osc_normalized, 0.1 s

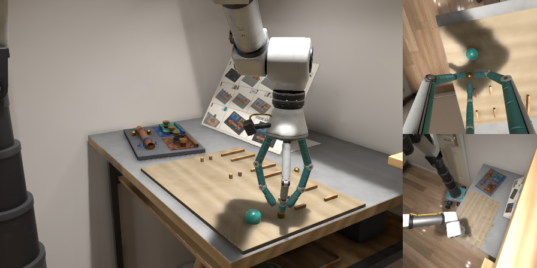R 352 -561 40, 0 0 -100, 82 57 0, 25, tips 0 -19 199, 16 9 199, -16 9 200. Base. Camera -274 -927 406, 69 66 -29, 69 -73 -1

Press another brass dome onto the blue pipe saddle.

[-0.002, 0.001, -0.014, 0.000, 0.000, 0.000, 0.72, 0.000, 0.000, 0.000, 0.000, 0.000, 0.000, 0.000, 0.000, 0.000, 0.000, 0.000, 0.000]
